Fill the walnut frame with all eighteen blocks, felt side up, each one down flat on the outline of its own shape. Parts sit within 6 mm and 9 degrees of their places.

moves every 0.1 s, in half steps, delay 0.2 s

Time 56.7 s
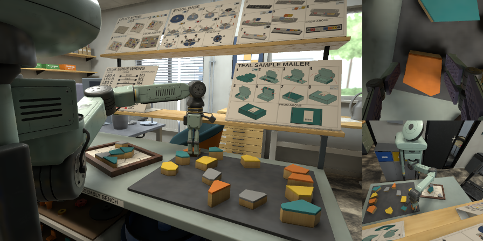C510 R515570460501600500479501402063e429519430

R500500500500500500460
R500500500500500500490
R500496500500500500490
R500484500500500500490
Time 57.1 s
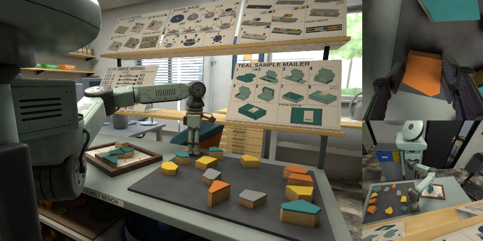C510 R514570460501600500479501402053e429519430

R500468500
R498448499
R489436499500498500500
R466444498500488500500
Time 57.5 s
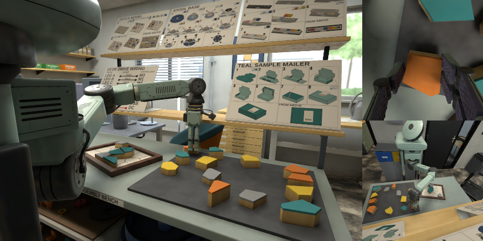C510 R514565460501600500479501402052e429517430

R440462495498476501500
R423478494498458501500
R414488492498444501500
R414496492498432501500
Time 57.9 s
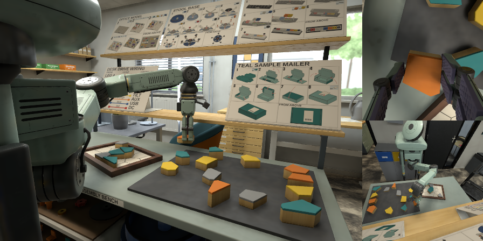C510 R505555459501600500491500400052e424512427

R414498492498424501500
R414500492499420502500e426504474
R414500492499420502500e427510474
R415500494498422501500
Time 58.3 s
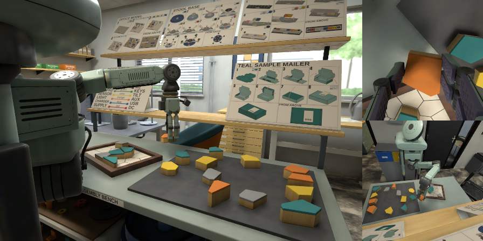C510 R487554457501600500543500410052e407507421

R414500492500420500500
R414500492500418500500e434506461
R414500492498420501500e439512462
R412500493498420501500e442500453
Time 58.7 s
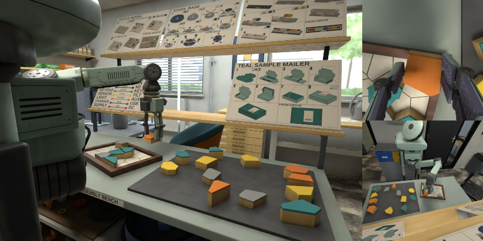C510 R468554456501600501586500449052e392507413

R414498492499420502500e449488446
R416498492498420501500e449508455
R417500494500422500500e450510452
R415502494500420500500e454508449
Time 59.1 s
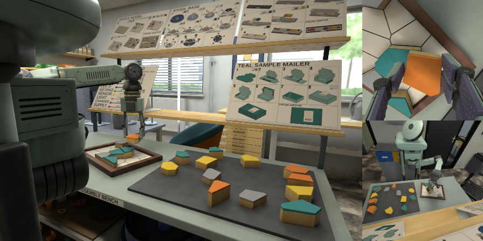C510 R450554454500600500600500507052e379507403

R414502492498422501500e457516454
R414506492498424501500e459514452
R417510494499432502500
R427518493501446502500
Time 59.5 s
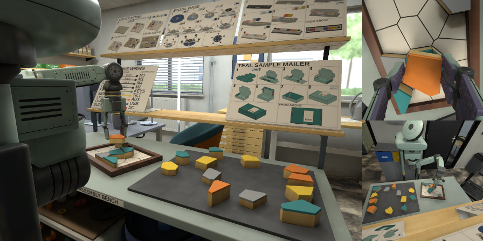C510 R431554452501600500579499561052e368510392

R438526494500458500500
R463528496500476500500
R483526499
R496516501501498502500
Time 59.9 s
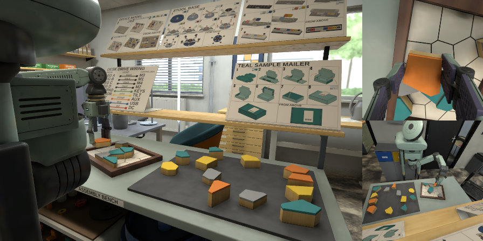C510 R416559451501600500551500586052e361511381

R500508500
R502502499500500500500
hold
R500500500
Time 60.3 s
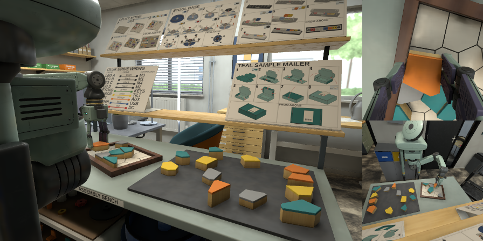C510 R415562451500600500549500587052e360512380

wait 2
R499500498
R501502496
R500502494500502500500
R498504494
R499516496
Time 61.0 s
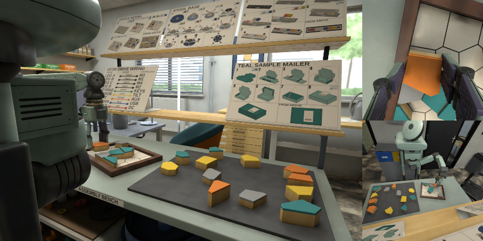C510 R415562450500600500549500587052e360513380

R499528498
R500528500
R500522500
R500516500
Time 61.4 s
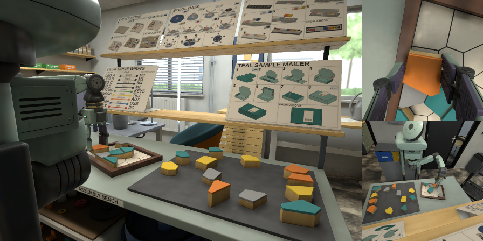C510 R415565450500600500550500587052e359514379

R500510500
R500504500
hold
hold
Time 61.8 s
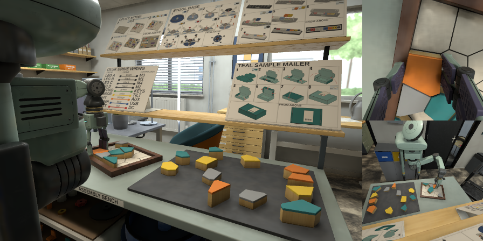C510 R415569450500600500550500587052e358516380

R500502500500500500510
R500502500500500500505
hold
hold
R500492500
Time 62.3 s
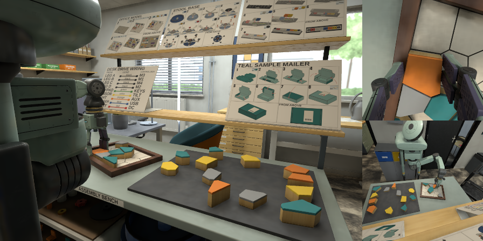C510 R415569450500600500550500587059e358516380

R500476500
R509462495500502500500
R528456488
R552462478500506500510
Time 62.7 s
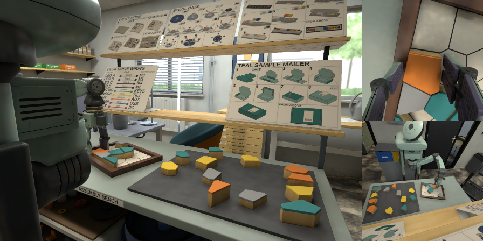C510 R415567450500600500550500587058e359515379

R576474467500512500500
R592486458500518500500e524486531
R598494456498520501500e525496543
R596498457498518501500e525516557
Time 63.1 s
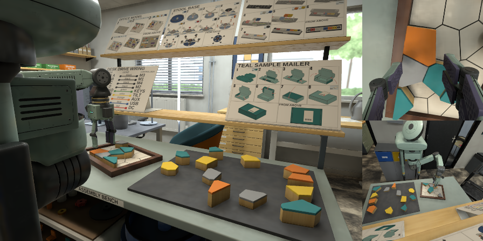C510 R425559445500600501554500584062e362509382

R596500457499520498500e530516560
R598502456499520498500e539500555
R596500457499518498500e548484548
R598500456499520498500e556488554
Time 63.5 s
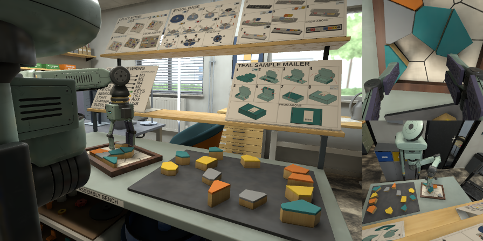C510 R446558435499600500566500575068e368510393

R598500456499520498500e563514571
R596502457500520500500e571512571
R596504457500520500500e576496559
R588506459499516498500e574488545
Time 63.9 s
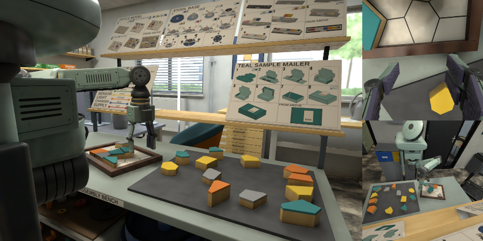C510 R467558426500600500576500565068e380509405

R573510466499512498500e566514547
R552518478499508498500e550530541
R526522490499504498500e524526524
R507518496
